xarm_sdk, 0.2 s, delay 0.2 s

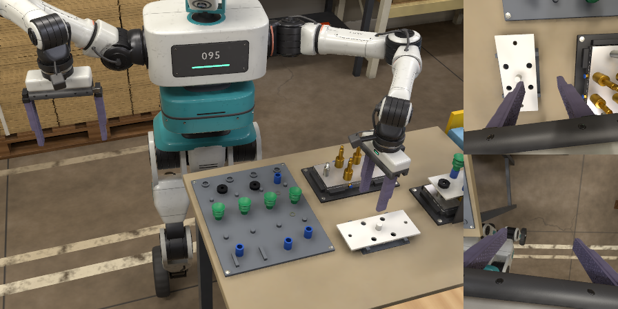R 370 -348 256, 0 0 -100, 0 -100 0, 128. L 492 358 77, -1 0 -100, -97 -23 1, 63. Base. Camera 1365 -159 991, -76 14 -64, 17 99 1
right.set_servo_cartesian([369.9, -348.3, 255.8, 180.0, 0.0, 0.0])
right.set_gripper_position(850)
left.set_servo_cartesian([492.3, 357.5, 77.0, 179.4, 0.0, -76.6])
left.set_gripper_position(416)
base.move(0.0, 0.0, 0.0)

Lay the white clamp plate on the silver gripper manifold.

right.set_servo_cartesian([369.8, -348.3, 255.7, 180.0, 0.0, 0.0])
left.set_servo_cartesian([541.8, 363.6, 45.1, 180.3, -0.2, -82.4])
left.set_gripper_position(715)
base.move(-0.1, -0.1, 0.0)
